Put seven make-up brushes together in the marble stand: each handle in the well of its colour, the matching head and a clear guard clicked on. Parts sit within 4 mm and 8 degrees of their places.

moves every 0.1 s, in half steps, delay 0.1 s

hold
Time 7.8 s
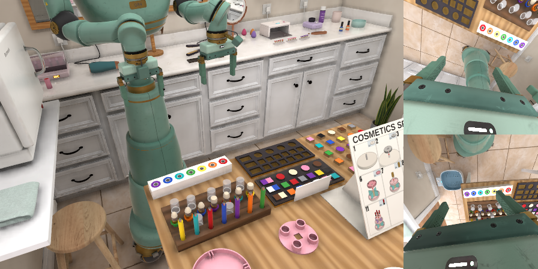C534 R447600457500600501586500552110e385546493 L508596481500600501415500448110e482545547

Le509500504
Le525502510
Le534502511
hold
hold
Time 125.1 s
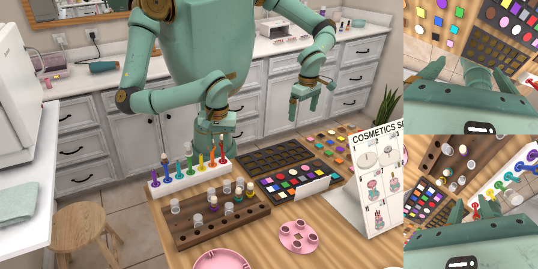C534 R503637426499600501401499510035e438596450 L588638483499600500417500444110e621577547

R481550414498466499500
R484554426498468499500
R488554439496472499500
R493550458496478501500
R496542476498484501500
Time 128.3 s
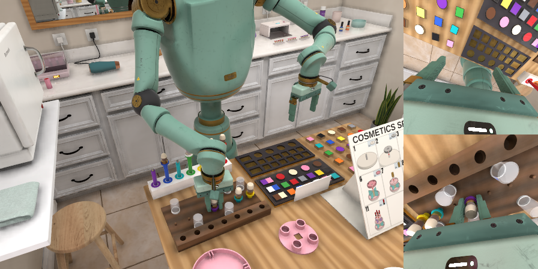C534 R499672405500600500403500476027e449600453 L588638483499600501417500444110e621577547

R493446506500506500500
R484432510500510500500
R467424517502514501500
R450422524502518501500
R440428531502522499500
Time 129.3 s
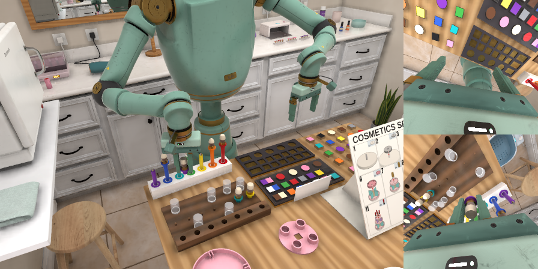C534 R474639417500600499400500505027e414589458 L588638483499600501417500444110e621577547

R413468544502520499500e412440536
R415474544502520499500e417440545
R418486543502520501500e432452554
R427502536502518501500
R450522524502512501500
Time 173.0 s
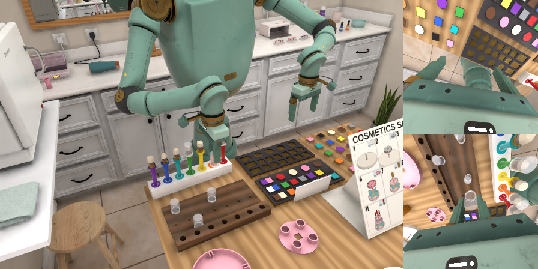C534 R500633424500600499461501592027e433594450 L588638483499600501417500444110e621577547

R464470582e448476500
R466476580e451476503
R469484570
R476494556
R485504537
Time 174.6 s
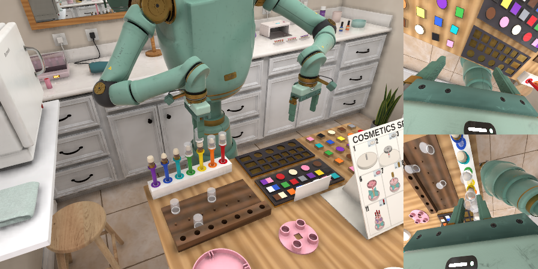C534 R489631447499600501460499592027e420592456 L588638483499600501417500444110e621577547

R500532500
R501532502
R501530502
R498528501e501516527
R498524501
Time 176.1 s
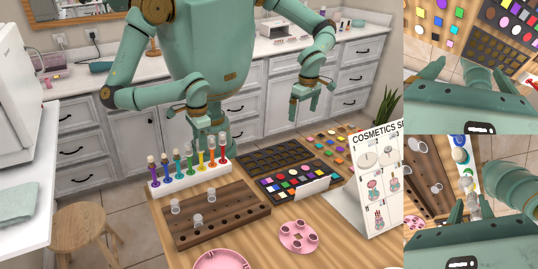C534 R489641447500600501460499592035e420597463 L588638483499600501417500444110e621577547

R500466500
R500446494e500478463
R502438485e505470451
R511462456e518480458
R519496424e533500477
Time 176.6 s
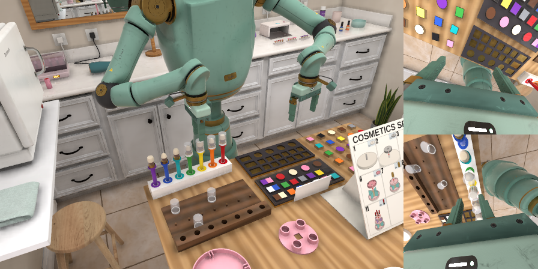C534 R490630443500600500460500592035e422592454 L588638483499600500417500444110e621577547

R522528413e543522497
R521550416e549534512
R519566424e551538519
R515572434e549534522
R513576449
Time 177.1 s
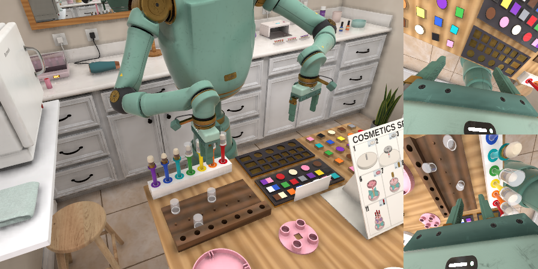C534 R496643422499600502460498592035e434599456 L588638483499600500417500444110e621577547

R508574462
R504562478
R501548489
R501534498
R500524500
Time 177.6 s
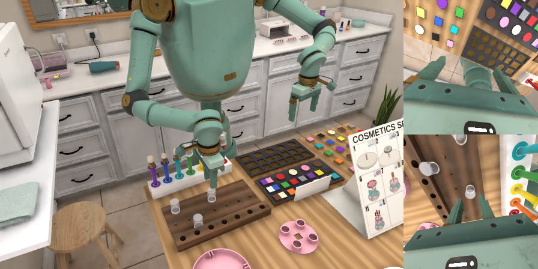C534 R497658416499600501461499592035e440602458 L588638483499600500417500444110e621577547

R500514500
R500510500
hold
hold
R500500500
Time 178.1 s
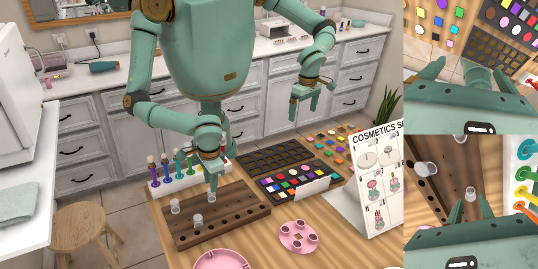C534 R497661416500600501461499592035e440603459 L588638483499600501417500444110e621577547

hold
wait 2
R500510500
R500520500
R498524501
R500524500
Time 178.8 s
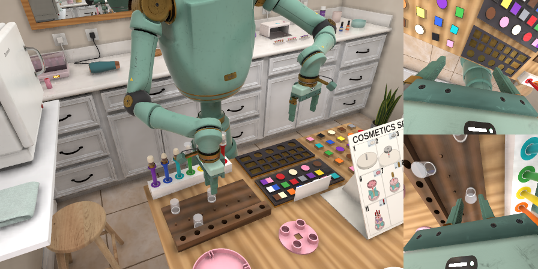C534 R497664416500600501461499592035e441603459 L588638483499600501417500444110e621577547

R500526500
R500524500
R498516501
R498508501
hold
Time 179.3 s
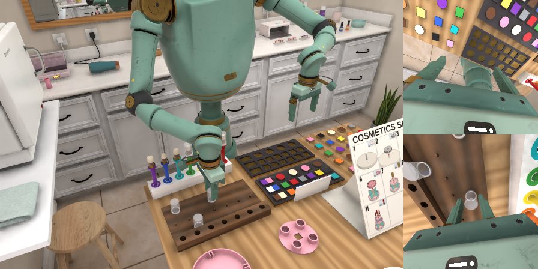C534 R497669416500600501461499592035e442604460 L588638483499600501417500444110e621577547

R500500500
R501500502500500500465
hold
hold
hold
R500496500
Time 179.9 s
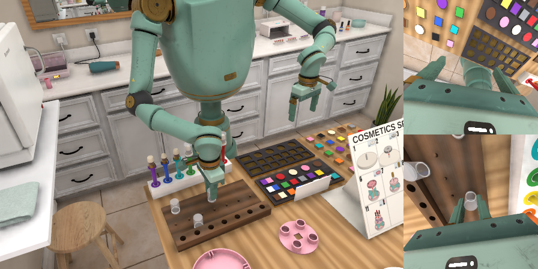C534 R497670416500600501461499592027e442604460 L588638483499600501417500444110e621577547

R500484500
R498466501
R493446504e485496500
R486430510
R477418521
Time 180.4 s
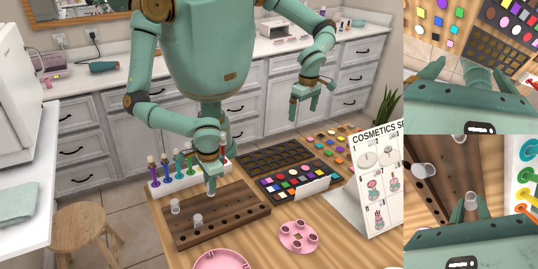C534 R496659417500600500461500592027e438603460 L588638483499600501417500444110e621577547

R465412530
R454412537
R447418543
R442424547
R439432550e421448499
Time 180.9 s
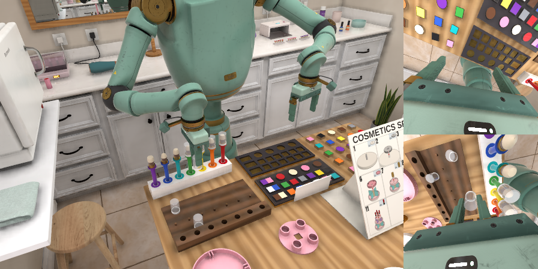C534 R484636427500600499460501592027e420594458 L588638483499600501417500444110e621577547

R439444550e425448506
R442456547e430448511
R453472540e444458515
R463486531e460472519
R478500518
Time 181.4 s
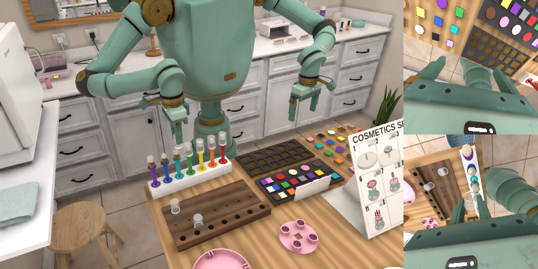C534 R471626437500600500460500592027e404583462 L588638483499600500417500444110e621577547

R489510507
R497512503
R498510501
hold
hold
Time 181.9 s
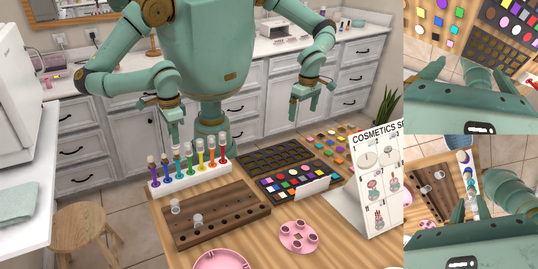C534 R470629438499600501460499592027e403584464 L588638483499600501417500444110e621577547

hold
R498506501
R499514502
R499522502
R500528500
R500530500e511526524
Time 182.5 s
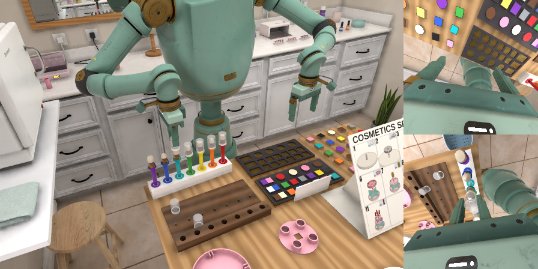C534 R469632439499600501460499592027e404586467 L588638483499600500417500444110e621577547

R500532500
R499530502
R498528501
R500524500
R500522500
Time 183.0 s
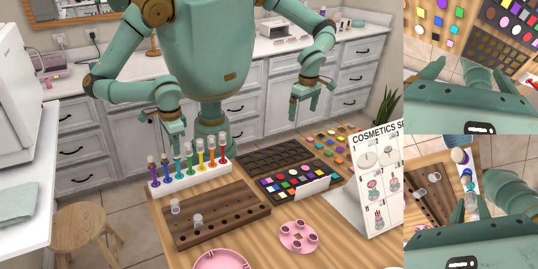C534 R469640438500600501460499592027e406591472 L588638483499600500417500444110e621577547

R501518502
R499522502
hold
hold
R496510501e505508509
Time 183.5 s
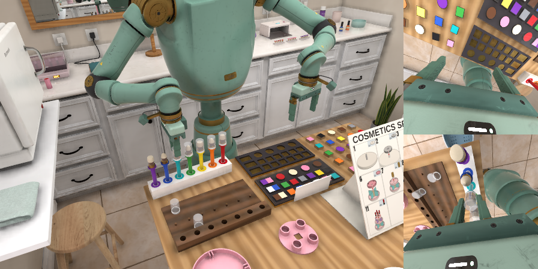C534 R470641438500600500460500592027e406592473 L588638483499600500417500444110e621577547

R496502501501500502510
R498500501501500502509
R500498500500500500500
hold
R501496502
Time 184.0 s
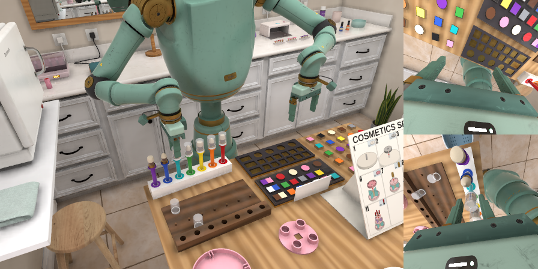C534 R469641439499600501460499592036e407592473 L588638483499600500417500444110e621577547

R500482500
R500466500
R500446500
R503434495e487460454
R511452466e509476450
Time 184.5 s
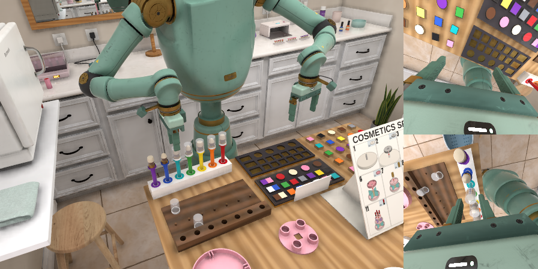C534 R469631438499600500460500592036e404586466 L588638483499600500417500444110e621577547

R522482434e534500451
R529506415e551518457
R530520413e560530467
R531530415e566534476
R531536417e571534481
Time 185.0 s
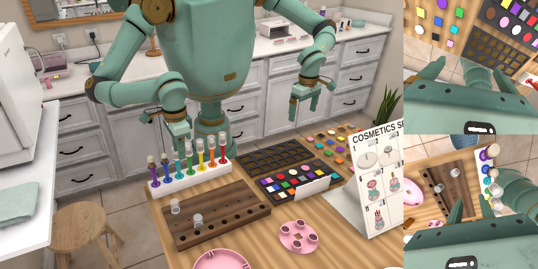C534 R476632418499600501460498592036e417590455 L588638483499600501417500444110e621577547

R530540419e574532482
R529544422e574528484
R527550424
R526556427
R521562438
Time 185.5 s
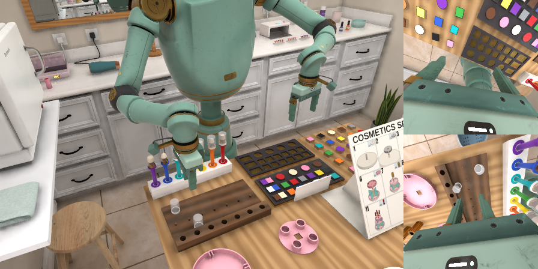C534 R484645397499600502460498592036e437595450 L588638483499600500417500444110e621577547

R518562452
R512556468
R505546482
R502534493
R500524500
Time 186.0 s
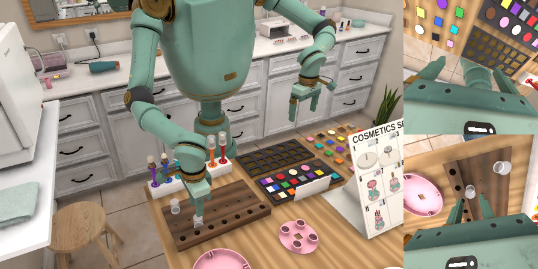C534 R487658389500600501460499592036e446596447 L588638483499600500417500444110e621577547

R498514501
R500510500
R500506500
hold
hold
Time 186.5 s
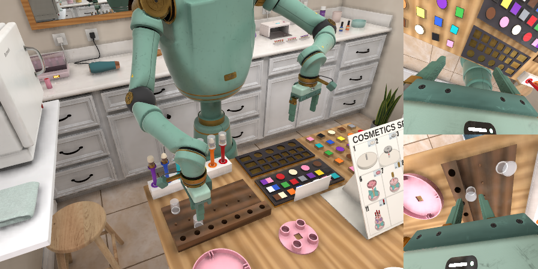C534 R487661389500600501460499592036e447596448 L588638483499600501417500444110e621577547

hold
R499510502
R499522502
R501526502
R500526500
R500524500
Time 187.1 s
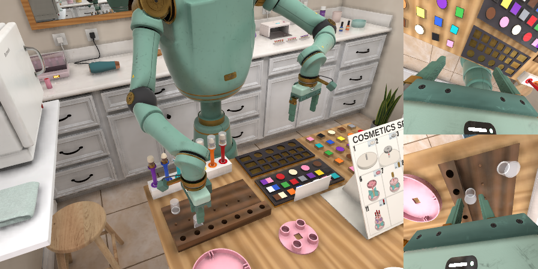C534 R487665389500600501460499592036e448596448 L588638483499600501417500444110e621577547

R500522500
R500516500
R500510500
R500504500
hold
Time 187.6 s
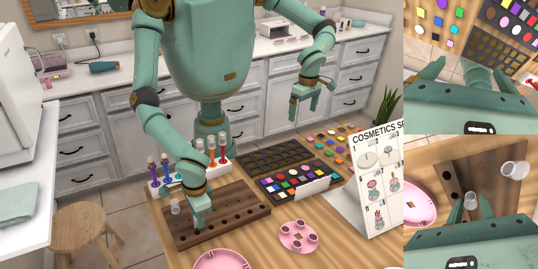C534 R487670389500600501461499592036e450597448 L588638483499600501417500444110e621577547

hold
R500500500500500500464
hold
hold
hold
R499490502
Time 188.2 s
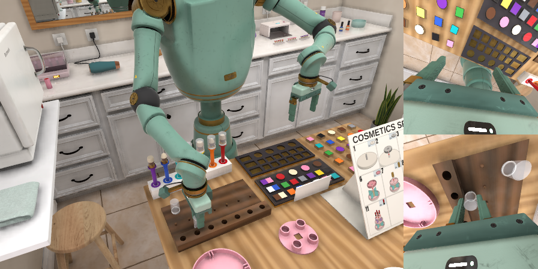C534 R487670389500600501460499592028e450596448 L588638483499600501417500444110e621577547

R499476502
R500456500
R500436500
R494422510
R486418525
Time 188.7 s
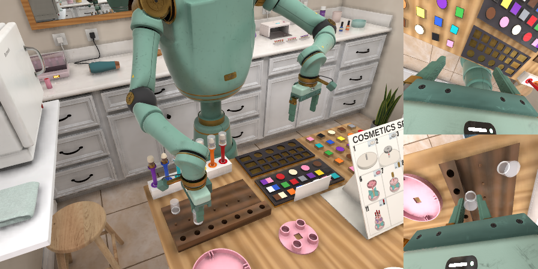C534 R487659389500600500460500592028e444596448 L588638483499600501417500444110e621577547

R476422540
R469430552e443500520
R462438560e436496524
R460444565
R459450569
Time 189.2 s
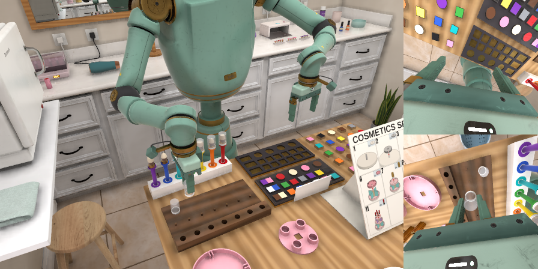C534 R479640401500600499460501592028e428595454 L588638483499600501417500444110e621577547

R456456574
R454462577e422466527
R454464577e425464531
R456470576e430462533
R456476574e436462538
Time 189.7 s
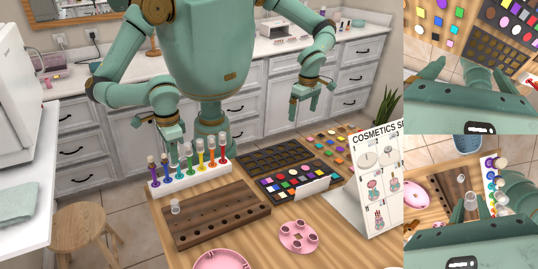C534 R468629420500600499460501592028e407586461 L588638483499600501417500444110e621577547

R461484564e449470541
R468494550e464482537
R480502534e479494530
R491512519
R496514507
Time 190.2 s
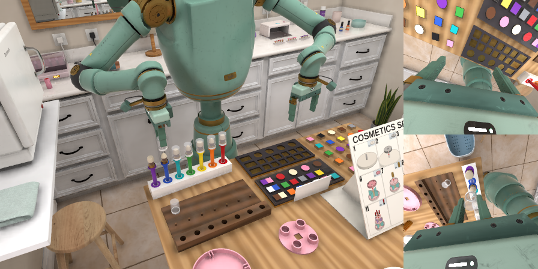C534 R460627434500600500460500592028e399582471 L588638483499600500417500444110e621577547

R497512503
R498506501
R500502500
hold
R500500500
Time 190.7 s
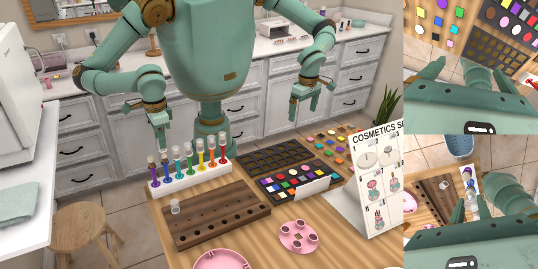C534 R460629434499600501460499592028e399584472 L588638483499600501417500444110e621577547

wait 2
R500506500
R500512500
R500520500
R501526502
R500530500e515528523
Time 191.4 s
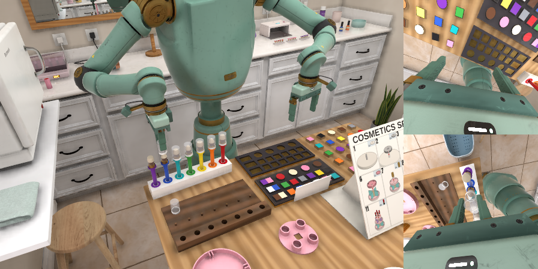C534 R460632434499600501460499592028e401586474 L588638483499600500417500444110e621577547

R500532500
R500530500
R501528502
R501524502
R498518501
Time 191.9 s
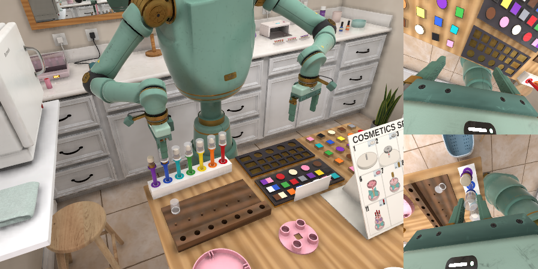C534 R460640434499600501460499592028e404592479 L588638483499600500417500444110e621577547

R500514500
R501518502e509514512
R498518501
hold
hold
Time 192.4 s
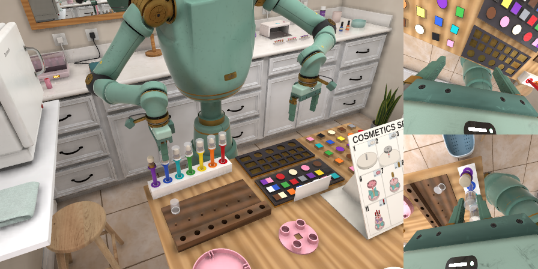C534 R460641434500600500460500592028e405593480 L588638483499600500417500444110e621577547

hold
R499508502
R499502502501500502510
R498500501500500500508
R500494500
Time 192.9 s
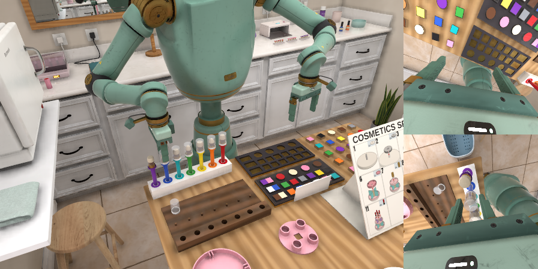C534 R460642434499600500460499592036e404593480 L587638482499600501417500444110e621577547

R501480502
R500466500
R501448496e484468465
R504438484e484462450
R511460458e507478442
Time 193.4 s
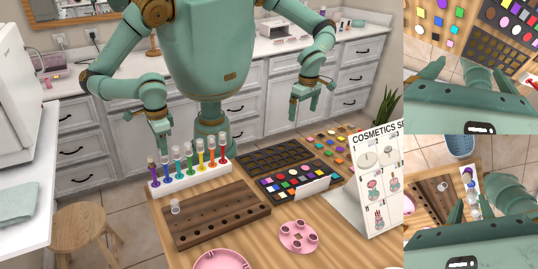C534 R460631433499600500460500592036e401586473 L588638483499600501417500444110e621577547

R520496430e535504445
R524530419e555530460
R523550423e564544476
R519564433500500500500e567548488
R517570441e565544495
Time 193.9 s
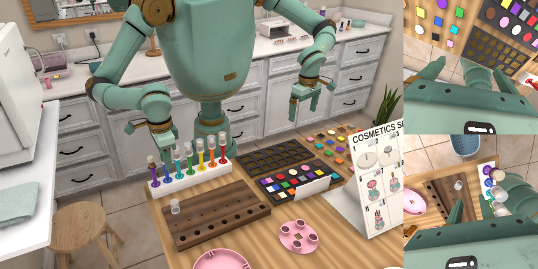C534 R465639414499600501460498592036e414593463 L588638483499600501417500444110e621577547

R515576455e559538503
R510576466e547532506
R505564480
R504550491
R501534498
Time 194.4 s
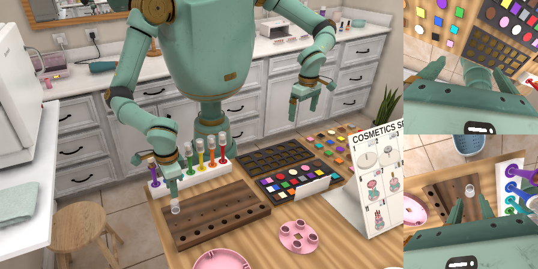C534 R468656406499600501460498592036e426600463 L588638483499600500417500444110e621577547

R500524500
R498514501
R501510502
hold
R501502502
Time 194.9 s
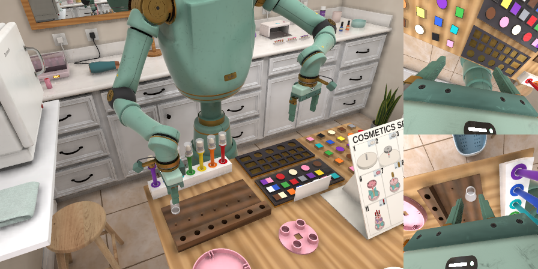C534 R468660406499600501460499592036e427601464 L588638483499600501417500444110e621577547

hold
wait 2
R498510501
R498520501
R500526500
R500526500
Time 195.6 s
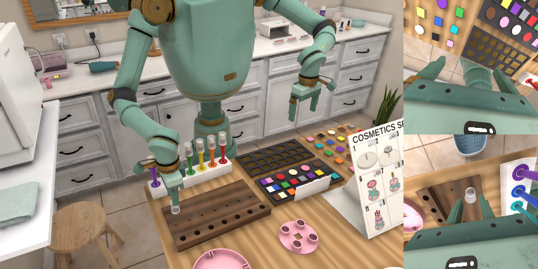C534 R468663406499600501460499592036e427601464 L588638483499600500417500444110e621577547

R500524500
R500522500
R500516500
R500510500
hold
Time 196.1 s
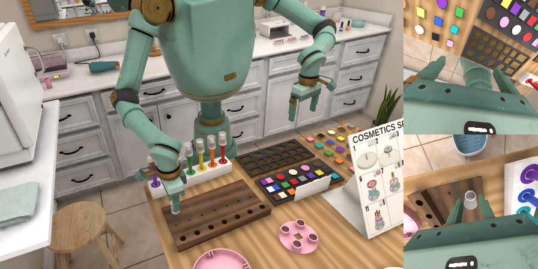C534 R468669406499600501460499592036e429602464 L588638483499600500417500444110e621577547

hold
hold
R500498500500500500464
hold
hold
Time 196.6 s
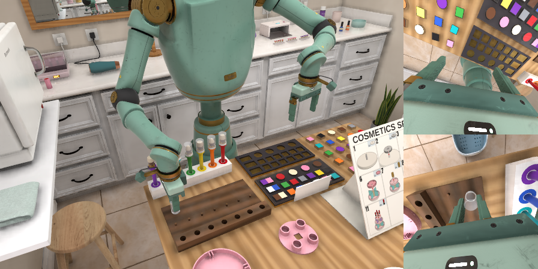C534 R468669405499600501460499592027e429602464 L588638483499600501417500444110e621577547

hold
R500492500
R500476500
R499456502e490496503
R497436505
R491422511
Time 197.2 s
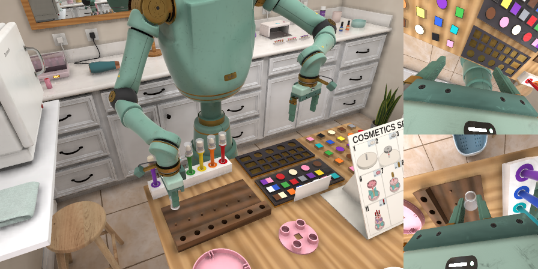C534 R468661406500600500460500592027e427601465 L588638483499600501417500444110e621577547

R484414519
R477414529
R469416539
R463422547e432458510
R459428555e430452517
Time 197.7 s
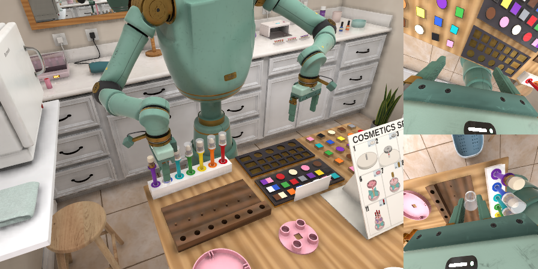C534 R461639414499600499460500592027e412593466 L588638483499600501417500444110e621577547

R457436557e432450523
R456446558
R460462552
R466478542
R477494529
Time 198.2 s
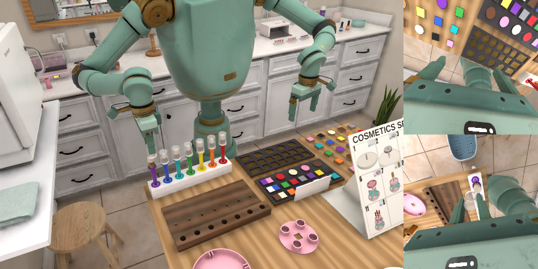C534 R451626427500600500460500592027e397582474 L587638483499600500417500444110e621577547

R488506516
R496512507e506514515
R499512502
R500508500
hold
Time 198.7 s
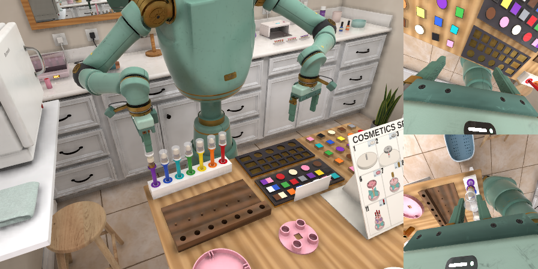C534 R449629429499600501460499592027e397584478 L588638483499600500417500444110e621577547

hold
hold
R501506502
R501512502
R500520500
R500528500
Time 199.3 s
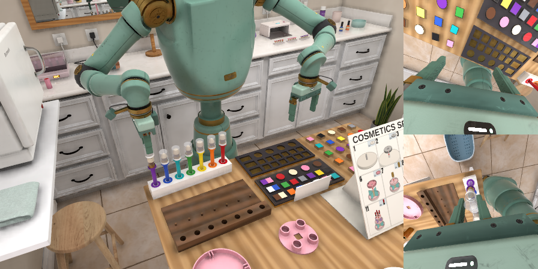C534 R449631430499600501460499592027e398586479 L588638483499600500417500444110e621577547

R500532500
R500532500e518528520
R501530502
R501528502
R500524500
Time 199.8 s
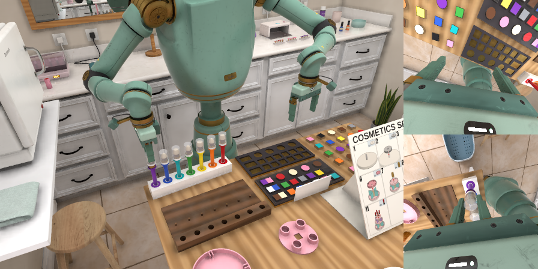C534 R450640430499600501460499592027e403592483 L588638483499600500417500444110e621577547

R500520500
R500516500
R499520502
hold
hold
